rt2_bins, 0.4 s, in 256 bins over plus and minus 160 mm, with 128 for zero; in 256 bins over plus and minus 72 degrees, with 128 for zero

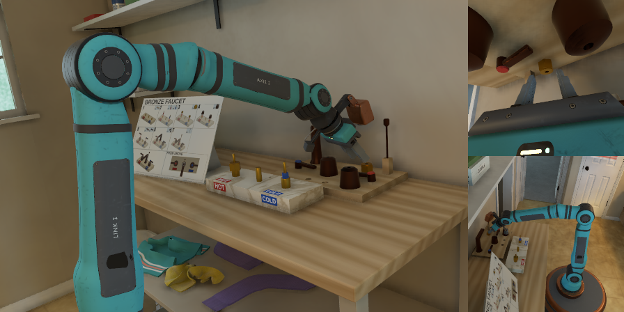R 799 -35 73, 61 -16 -78, 25 97 0, 42. Base. Camera -113 -763 382, 54 81 -23, 81 -58 -11

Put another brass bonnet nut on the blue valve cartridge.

0 132 127 123 128 128 128 157 128 128 128
